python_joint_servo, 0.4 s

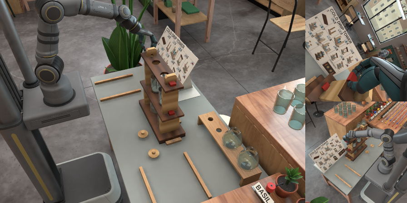R joints 17 9 31 107 -40 36 34, 524 45 346, 1 -24 -97, 100 1 1, 21, tips 13 23 104, 18 56 105, 4 57 105. Torso joints 576. Base. Camera 173 -1024 1011, 24 70 -67, 94 -34 -3
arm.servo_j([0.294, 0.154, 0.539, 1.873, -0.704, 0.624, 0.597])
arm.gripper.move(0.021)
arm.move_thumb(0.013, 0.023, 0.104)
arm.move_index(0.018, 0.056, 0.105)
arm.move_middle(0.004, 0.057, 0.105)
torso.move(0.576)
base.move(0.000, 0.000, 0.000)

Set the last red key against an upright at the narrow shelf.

arm.servo_j([0.302, 0.151, 0.536, 1.877, -0.698, 0.617, 0.584])
arm.gripper.move(0.006)
arm.move_thumb(0.015, 0.043, 0.096)
arm.move_index(0.017, 0.042, 0.101)
arm.move_middle(0.004, 0.049, 0.102)
